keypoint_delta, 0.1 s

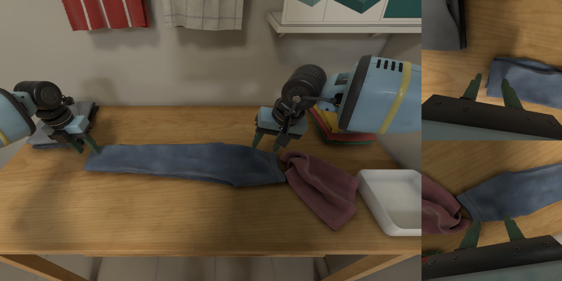R 156 407 391, -14 97 17, -98 -16 9, 50. L -399 474 435, 12 99 5, 99 -12 -3, 44. Base. Head 0 45. Camera 520, 0 71 71, 100 0 0

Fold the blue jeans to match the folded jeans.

R500500500 L500513505496500491504500491 B500500500
